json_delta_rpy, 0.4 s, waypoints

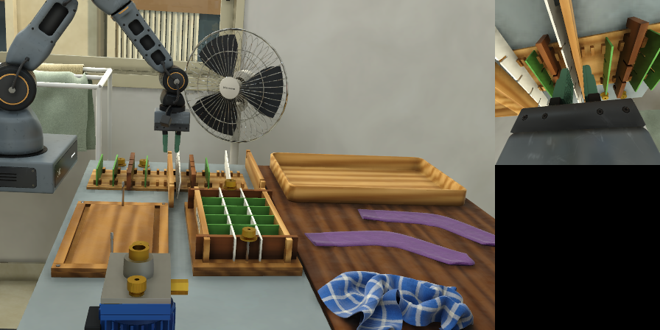R 452 100 124, 0 1 -100, -100 -7 0, 20. Base. Camera 534 -1605 563, 8 96 -27, 100 -6 7

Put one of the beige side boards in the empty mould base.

{"arm": {"position": {"x": 1.0, "y": 0.4, "z": -54.9}, "rotation": {"roll": -0.5, "pitch": 0.0, "yaw": 0.0}}, "base": {"forward": 0.1, "left": 0.0, "turn_left": 0.0}}
